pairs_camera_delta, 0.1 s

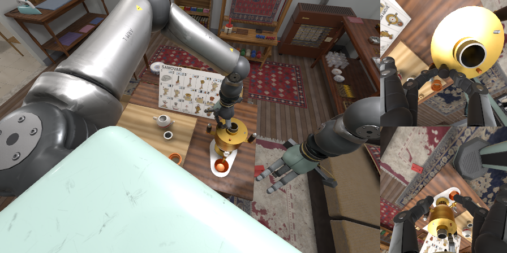R 325 147 533, 0 53 85, -82 48 -30, 40, tips 0 -30 145, 23 103 129, 0 28 147, -23 102 129. L 146 -15 727, 0 53 85, 50 73 -46, 19, tips 0 20 145, 23 -96 135, 0 -17 146, -23 -95 136. Base. Head 35 58. Camera 872, 0 -53 -85

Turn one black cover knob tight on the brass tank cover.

R: position x=+0 y=+0 z=+0 grip=+1 thumb thumb_x=+0 thumb_y=-1 thumb_z=+0 index index_x=+0 index_y=-1 index_z=+0 middle middle_x=+0 middle_y=+1 middle_z=+0 ring ring_x=+0 ring_y=+0 ring_z=+0 | L: position x=-2 y=+2 z=-1 rotation rx=+0.0 ry=+5.8 rz=+9.4 grip=-15 thumb thumb_x=+0 thumb_y=-12 thumb_z=-4 index index_x=+0 index_y=+7 index_z=+5 middle middle_x=+0 middle_y=+17 middle_z=-7 ring ring_x=+0 ring_y=+7 ring_z=+5 | base forward=+0 left=+0 turn_left=+0.0
